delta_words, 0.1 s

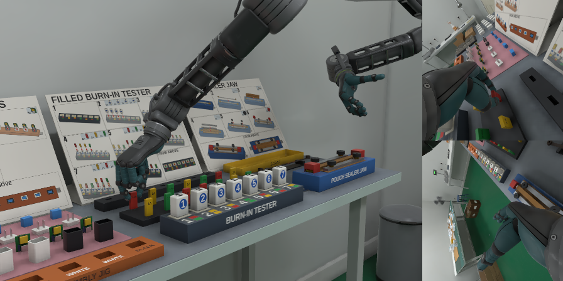R 451 135 1482, 58 -2 -81, -59 68 -43, 96, tips 15 -12 123, 21 106 124, 4 106 125, -13 107 122. L -179 337 1153, 0 100 0, 70 0 72, 3, tips 15 -34 123, 18 -61 125, 6 -44 64, -10 -42 56. Base. Camera 391, 0 18 98, 100 0 0

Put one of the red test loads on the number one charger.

R right 0t500500500i500500500m500500500r500500500 L right 4 up 26 near 4 tipaway 0 close 3t503480492i501521491m500499498r500499499 B500500500
